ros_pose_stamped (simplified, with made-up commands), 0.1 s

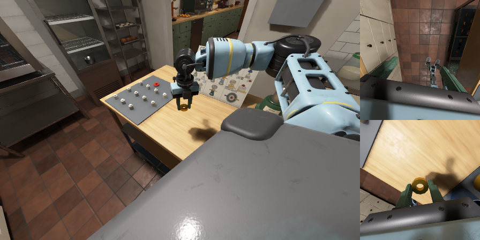R 459 -343 995, 0 0 -100, -44 -90 0, 41. L 473 411 1160, 0 0 -100, 0 -100 0, 110. Base. Head -40 48. Camera 140 -50 1377, 51 -43 -74, -64 -77 0
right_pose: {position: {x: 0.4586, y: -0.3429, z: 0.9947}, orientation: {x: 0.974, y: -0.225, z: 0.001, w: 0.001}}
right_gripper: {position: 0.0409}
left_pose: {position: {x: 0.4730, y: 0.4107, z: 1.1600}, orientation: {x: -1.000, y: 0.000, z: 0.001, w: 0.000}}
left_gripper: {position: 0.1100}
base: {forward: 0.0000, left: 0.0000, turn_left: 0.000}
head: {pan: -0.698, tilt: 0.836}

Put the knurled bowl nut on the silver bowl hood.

right_pose: {position: {x: 0.4376, y: -0.4021, z: 1.0040}, orientation: {x: 0.982, y: -0.188, z: 0.001, w: 0.001}}
right_gripper: {position: 0.0332}
left_pose: {position: {x: 0.4726, y: 0.4105, z: 1.1604}, orientation: {x: -1.000, y: 0.000, z: 0.000, w: 0.000}}
base: {forward: 0.0001, left: 0.0001, turn_left: 0.000}
